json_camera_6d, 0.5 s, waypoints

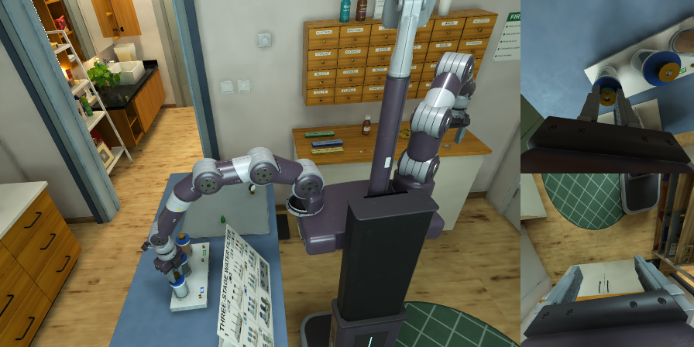R 758 -132 1261, 6 81 59, -99 11 -4, 94. L -317 378 1146, 6 81 59, 50 -54 68, 27. Base. Camera 1111, -6 -81 -59
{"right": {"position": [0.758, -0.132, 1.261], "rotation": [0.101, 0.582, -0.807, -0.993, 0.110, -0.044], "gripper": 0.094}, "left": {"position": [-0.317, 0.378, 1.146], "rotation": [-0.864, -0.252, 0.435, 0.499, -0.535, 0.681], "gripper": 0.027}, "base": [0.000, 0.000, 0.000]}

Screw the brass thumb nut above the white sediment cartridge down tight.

{"right": {"position": [0.758, -0.132, 1.262], "rotation": [0.101, 0.582, -0.807, -0.993, 0.111, -0.044], "gripper": 0.094}, "left": {"position": [-0.317, 0.379, 1.146], "rotation": [-0.008, -0.592, 0.806, 0.998, -0.056, -0.031], "gripper": 0.023}, "base": [0.000, 0.000, 0.000]}
